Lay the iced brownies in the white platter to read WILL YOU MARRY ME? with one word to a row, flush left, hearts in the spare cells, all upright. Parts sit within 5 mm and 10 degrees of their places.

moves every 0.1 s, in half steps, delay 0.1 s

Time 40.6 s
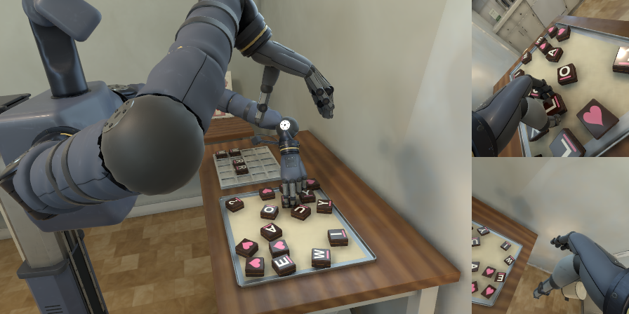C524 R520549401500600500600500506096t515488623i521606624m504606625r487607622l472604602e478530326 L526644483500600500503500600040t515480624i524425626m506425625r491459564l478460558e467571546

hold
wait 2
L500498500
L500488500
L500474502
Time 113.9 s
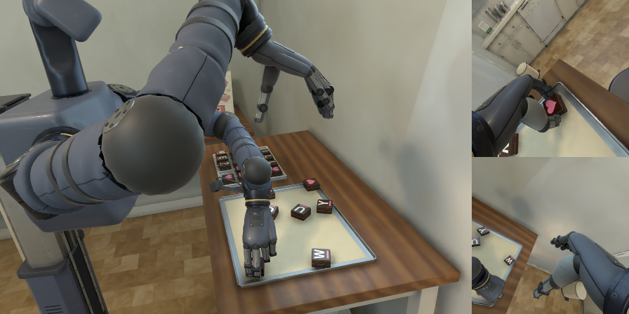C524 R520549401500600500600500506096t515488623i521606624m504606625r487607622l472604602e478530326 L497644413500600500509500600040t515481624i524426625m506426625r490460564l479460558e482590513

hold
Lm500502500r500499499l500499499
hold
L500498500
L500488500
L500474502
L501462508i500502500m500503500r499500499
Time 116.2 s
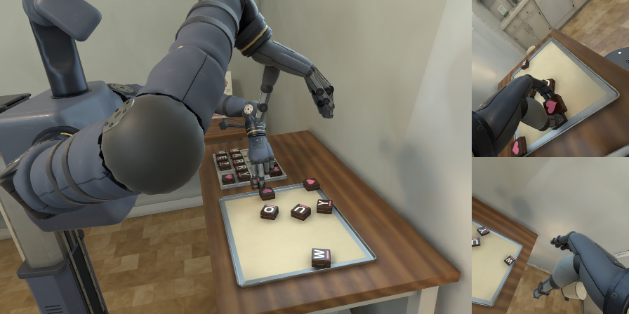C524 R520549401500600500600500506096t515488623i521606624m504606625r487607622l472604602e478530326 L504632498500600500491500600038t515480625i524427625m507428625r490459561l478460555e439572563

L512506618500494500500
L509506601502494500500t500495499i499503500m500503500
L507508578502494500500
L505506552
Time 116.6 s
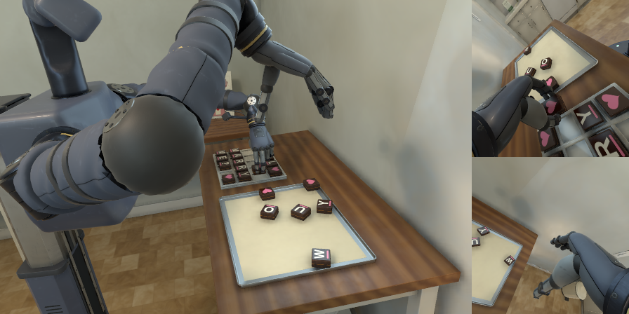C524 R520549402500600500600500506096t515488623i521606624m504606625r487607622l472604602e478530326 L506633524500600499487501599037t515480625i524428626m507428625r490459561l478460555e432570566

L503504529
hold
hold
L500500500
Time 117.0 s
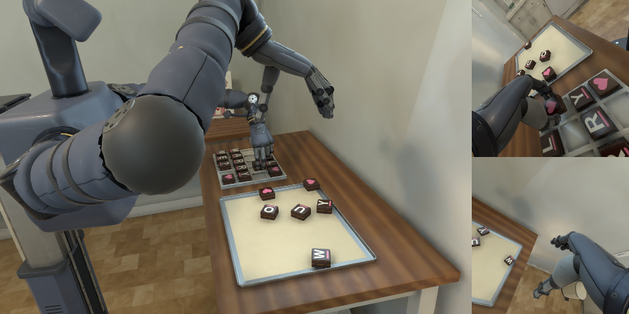C524 R520549401500600500600500506096t515488623i521606624m504606625r487607622l472604602e478530326 L507634532500600500485500599037t515479624i523428626m507428626r490459561l478460555e431570566

hold
L500502500
L502516498500498500500
L502532498
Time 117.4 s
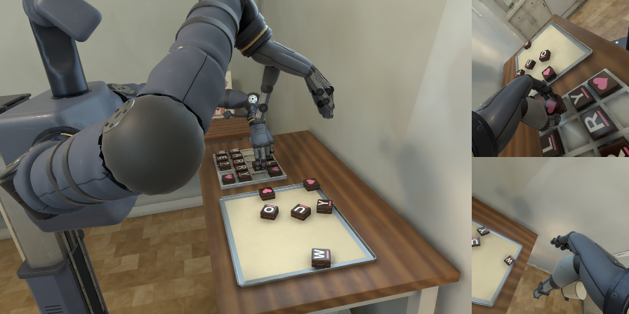C524 R520549401500600500600500506096t515488623i521606624m504606625r487607622l472604602e478530326 L507635532500600500485500599036t515479624i523428626m507428626r490459561l478460555e431570566

L500540498
L500538500t500496499i500501499
L500526502t500499500i500501500m500501500
L500510500t500501500i500499500m500499500
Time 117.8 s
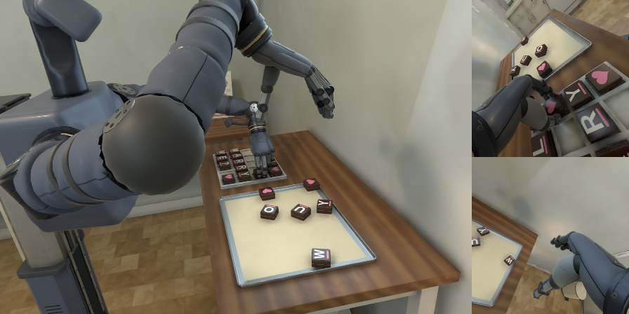C524 R521549401500600500600500506096t515488623i521606624m504606625r487607622l472604602e478530326 L507643532500600500484500599036t515479624i523428625m507428626r490459561l478460555e432573565

Lt500502500i500498500m500498500
Lt500503500i500496500m500496500
Lt500504500i500495500m500495500
Lt500504500i500495500m500495500r500500502l500500502
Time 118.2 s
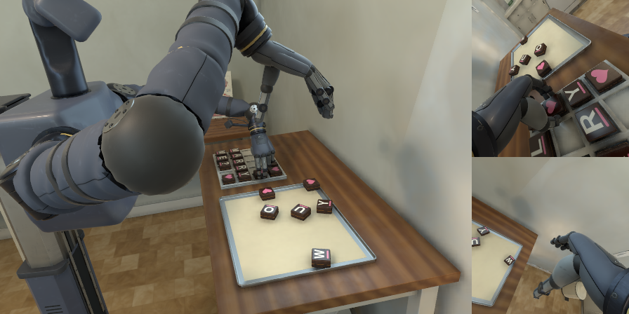C524 R520549401500600500600500506096t515488623i521606624m504606625r487607622l472604602e478530326 L507643531500600500484500599043t515482624i523425626m507425626r490459561l478460555e432573565

Lt500502500i500497500l500501503
Li500499500r500500502
L500490500r500500502l501501502
L500478500m500500499r500500502
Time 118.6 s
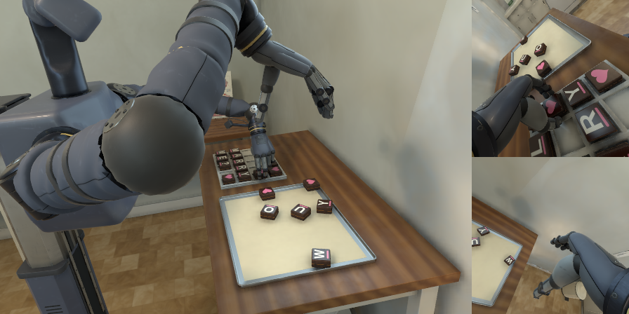C524 R520549401500600500600500506096t515488623i521606624m504606625r487607622l472604602e478530326 L507643531500600500484500599049t515485624i523421626m507421626r490459563l478461558e432573565

L501468494r500500502
L503464482500502500500t500502500i500498500m500498500r500500502l500500501
L510466455500504500500e517490497
L519472426500506500500
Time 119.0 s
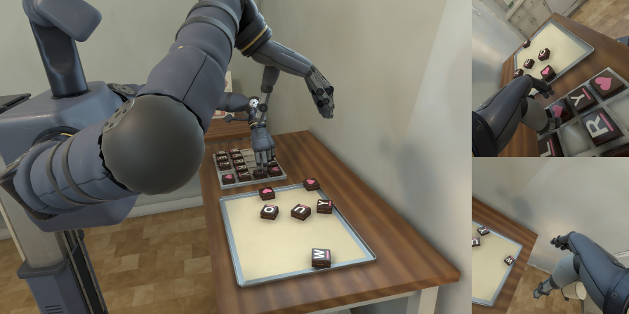C524 R520549402500600500600500506096t515488623i521606624m504606625r487607622l472604602e478530326 L508636529500600500485500599051t515486624i523420626m507420625r490460566l479461559e432572566

L525482401500508500500
L528494385500510500500
L531498379500512500500
L531500377500512500500e574520458
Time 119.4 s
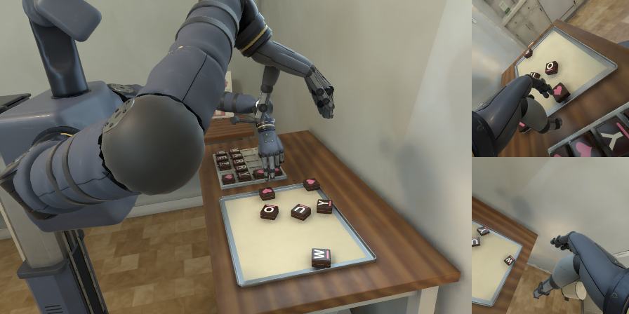C524 R520549401500600500600500506096t515488623i521606624m504606625r487607622l472604602e478530326 L514633506500600500492500600053t515487624i523419626m507419626r490460566l478461560e442573562

L529500377500512500500e577514450
L529500377500512500500e576512444
L529500377498510500500
L529500375498510500500
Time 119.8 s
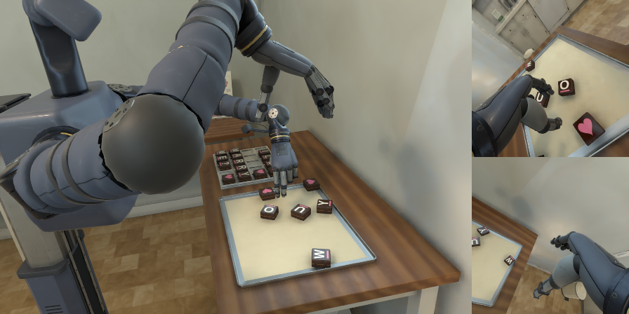C524 R520549401500600500600500506096t515488623i521606624m504606625r487607622l472604602e478529326 L521633479499600500501500600053t515487624i523419626m507419626r490460566l478461560e459577551

L531498377500512498500
L531498377500512498500e570506410
L529502377500510500500e565502404
L529504377498510500500e556504398
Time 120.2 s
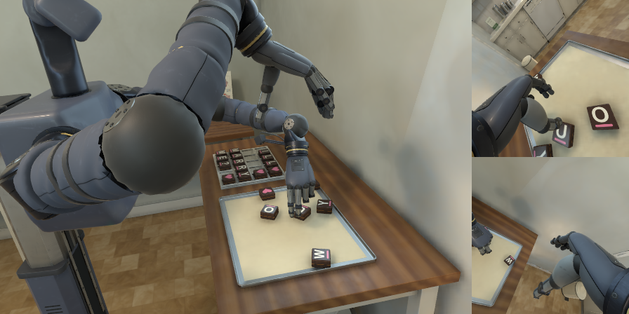C524 R520549401500600500600500506096t515488623i521606624m504606625r487607622l472604602e478530326 L528633452499600500510500600053t515487624i523419626m507419626r490460566l478461560e476580533

L529506379498512498500e547508390
L528508385500510498500e540504385
L523510400500508498500e528502397
L517510422498508498500e516502416
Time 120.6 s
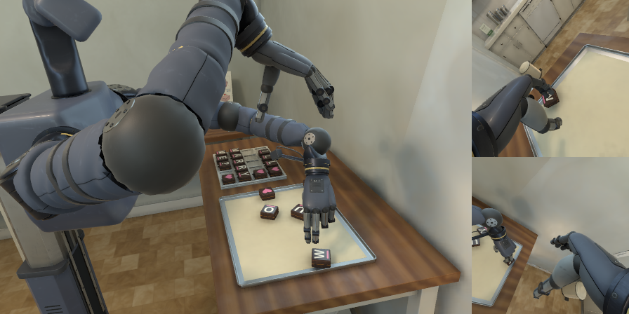C524 R521549401500600500600500506096t515488623i521606624m504606625r487607622l472604602e478530326 L534635426499600500518500598053t515487624i523419626m507419626r490460566l478461560e487581508

L512508451
L506506475500502500500
L502504490
hold
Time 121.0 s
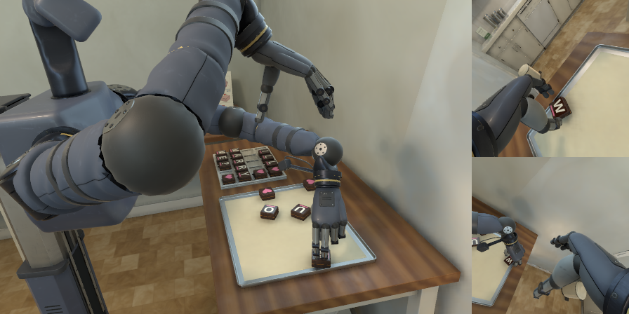C524 R520549401500600500600500506096t515488623i521606624m504606625r487607622l472604602e478530326 L537637416499600500521500598053t515487624i523419626m507419626r490460566l478461560e490581494

hold
L502512502
L502524500t500497500i500503500m500503500
L500528500t500495500i500502500r500500499l501500499
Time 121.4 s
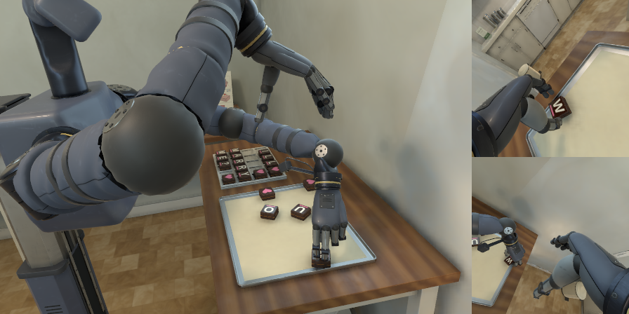C524 R520549401500600500600500506096t515488623i521606624m504606625r487607622l472604602e478530326 L537639416500600500521500598052t515487624i523420626m507419626r490460566l478461560e490582494

L500526500t500497500i500503500m500503500r500501500l501500500
L500520500t500496500i500505500m500506500r500500501
L500512500t500496500i500505500r500500501
Lt500496500i500506500m500506500
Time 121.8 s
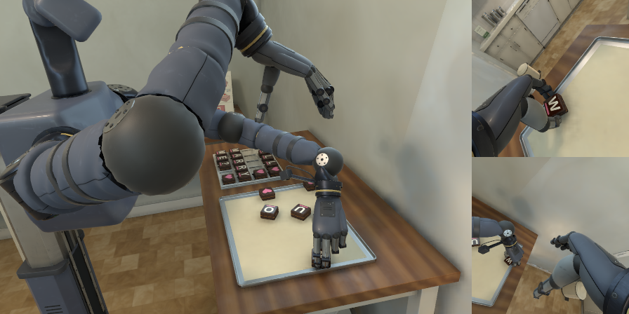C524 R520549401500600500600500506096t515488623i521606624m504606625r487607622l472604602e478530326 L537644416500600500521500598043t515482624i523425626m507425626r490460566l479461560e489585492

Lt500499500i500501500m500501500
L500504502t500496499i500502499m500502499r500500498l500500498
Lr500500497
Lt501495499i500503499m500503499r500500497l500500497
Li500503500r500500497
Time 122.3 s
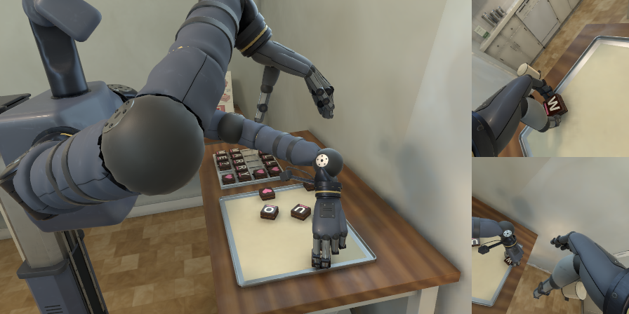C524 R520549401500600500600500506096t515488623i521606624m504606625r487607622l472604602e478530326 L537644416500600500521500598040t515481624i524426625m507426625r490460565l479461558e489585492

hold
Lt500496500r500499498l500499498
L500498500
L500488500
L500474502
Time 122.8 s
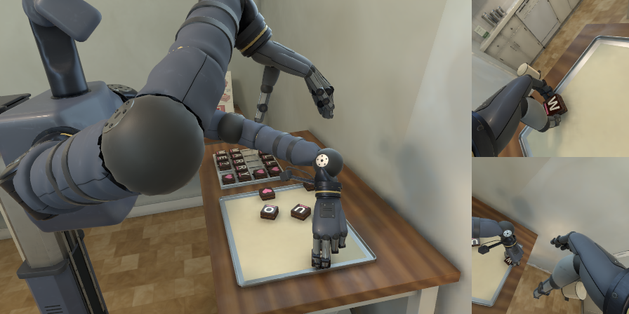C524 R520549401500600500600500506096t515488623i521606624m504606625r487607622l472604602e478530326 L537644416500600500521500598039t515480624i524427625m507427625r490459561l478460555e489585492

L499460508498496500500
L497454518500488500500
L494458546500472500500e497474579
L491466576500458500500
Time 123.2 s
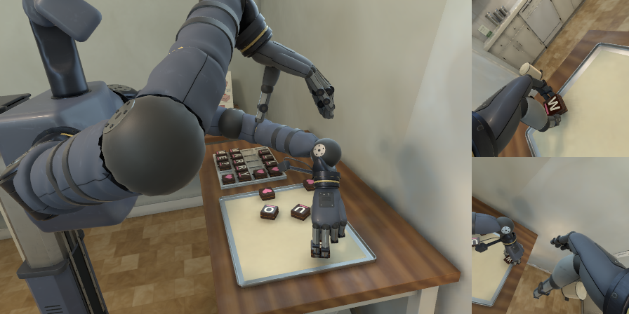C524 R521549401500600500600500506096t515488623i521606624m504606625r487607622l472604602e478530326 L537637418500600500517500599038t515480624i524427625m507427625r490459561l478460555e489582497

L487478603500444500500
L484492619500432500500
L481498627498428500500
L481498627500428502500e427476619
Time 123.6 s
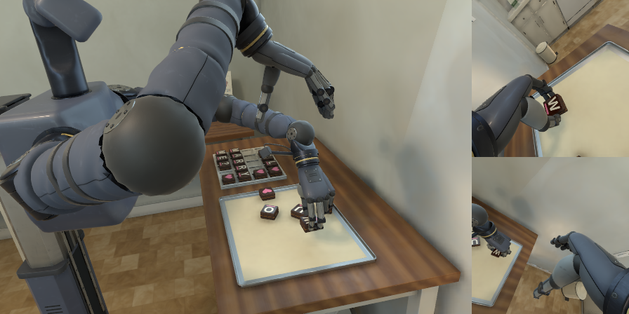C524 R521549401500600500600500506096t515488623i521606624m504606625r487607622l472604602e478530326 L534632439500600501476500597038t515480624i524427625m507427625r490459561l478460555e482578525

L481498625500426502500e424476603
L483500625500426502500e422484586
L483502625500428502500e421492574
L484500627500428500500e423492562
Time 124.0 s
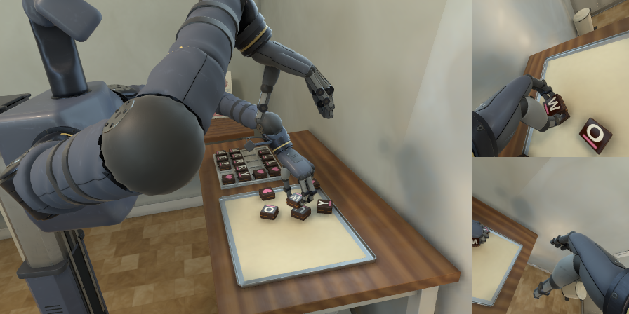C524 R520549401500600500600500506096t515488623i521606624m504606625r487607622l472604602e478530326 L530632467500600500428500570038t515480624i524428625m507428625r490459561l478460555e465573548

L483500627500426500500
L483500625500426502500
L485498625502426502500
L484500627502426500500
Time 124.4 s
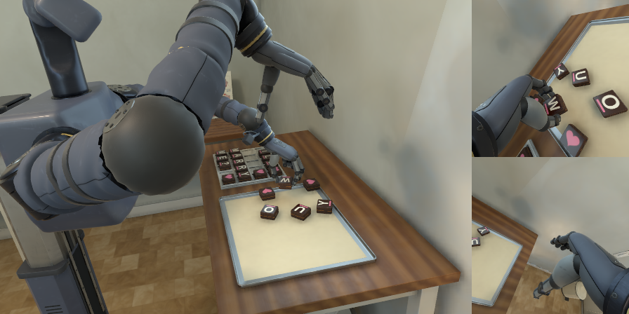C524 R520549401500600500600500506096t515488623i521606624m504606625r487607622l472604602e478530326 L525632495500600499402500521038t515480624i524428625m507428625r490459561l478460555e447572560

L484502627500426500500
L484500627500426500500e459484517
L483500627502428502500e467482513
L485500625502428502500
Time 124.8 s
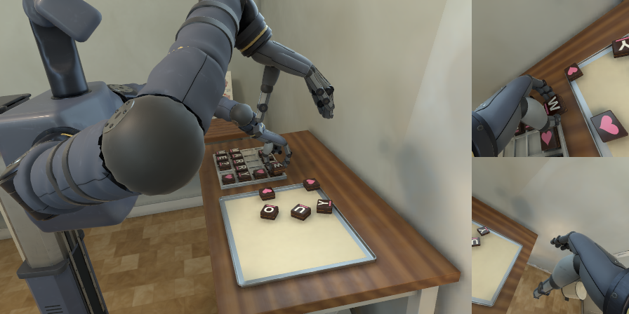C524 R520549401500600500600500506096t515488623i521606624m504606625r487607622l472604602e478530326 L522632523501600500406500466038t515480624i524428625m507428625r490459561l478460555e435569565

L485500625500426500500
L484500627500426500500
L484500627500428500500
L483502625502428502500
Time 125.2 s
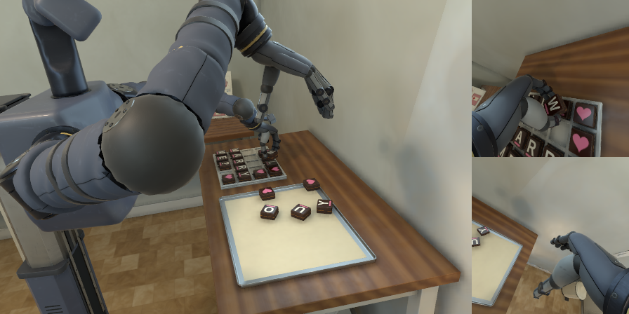C524 R520549401500600500600500506096t515488623i521606624m504606625r487607622l472604602e478529326 L518632551500600499439500421038t515480624i524428625m507428625r490459561l478460555e430568567

L483504623502428502500
L486506617500432500500e519500495
L487508601500442500500
L491506580502454500500
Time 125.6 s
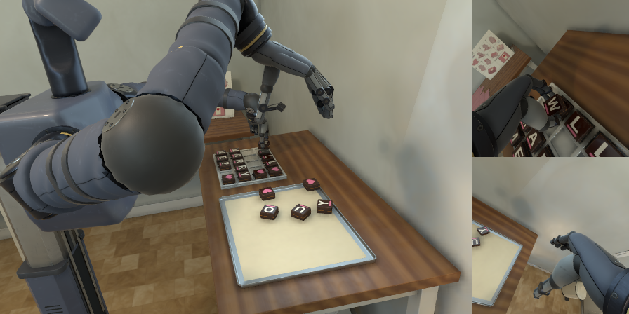C524 R520549401500600500600500506096t515488623i521606624m504606625r487607622l472604602e478530326 L514633579500600499488499401038t515480624i524428625m507428625r490459561l478460555e432568566

L493506552502470500500
L495504528502484500500t501496500i500502500m500502500
L498500510502492500500
L500498502
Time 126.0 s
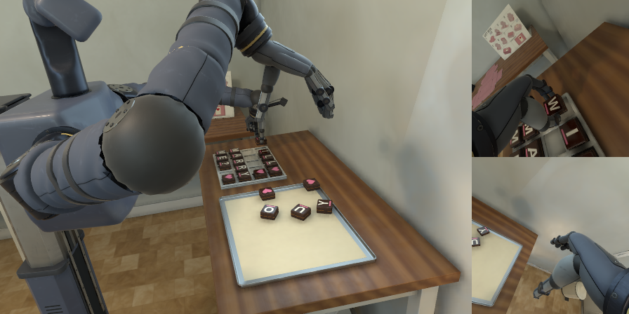C524 R521549402500600500600500506096t515488623i521606624m504606625r487607622l472604602e478530326 L512634591500600500514500401038t515480624i524428625m507428625r490459561l478460555e435569565

hold
hold
L500516500
L498534502
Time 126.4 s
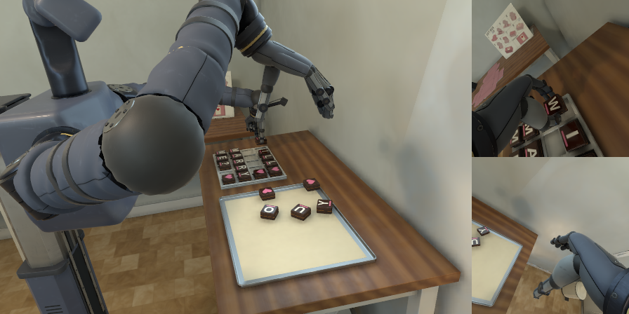C524 R520549401500600500600500506096t515488623i521606624m504606625r487607622l472604602e478530326 L512634592500600500515500401037t516480625i524428626m507428625r490459561l478460555e436569565

L498540500
L500538500
L500526500t500499500i500501500m500501500
L500512500t500501500i500499500m500499500
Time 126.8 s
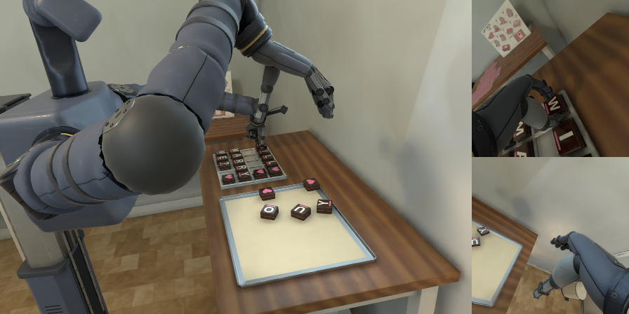C524 R520549402500600500600500506096t515488623i521606624m504606625r487607622l472604602e478530326 L512643592500600500515500401037t516480625i524428626m507428625r490459561l478460555e437572564

Lt500502500i500498500m500498500
Lt500504500i500496500m500496500
Lt500504500i500496500m500496500
hold
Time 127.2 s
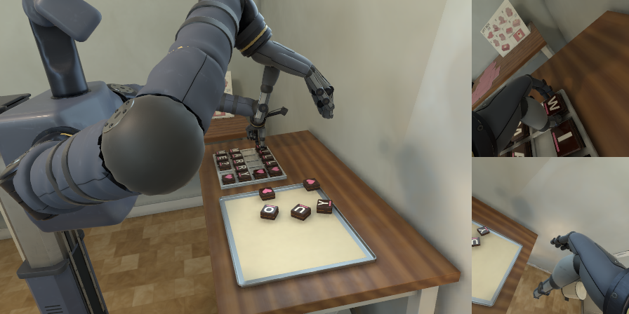C524 R520549401500600500600500506096t515488623i521606624m504606625r487607622l472604602e478530326 L512643592500600500515500401043t515482625i524424626m507425626r490459561l478460555e437572564

L500498500
L500488500t500503500
L500478498
L501468492500504500500t500501500r500500501l500500501
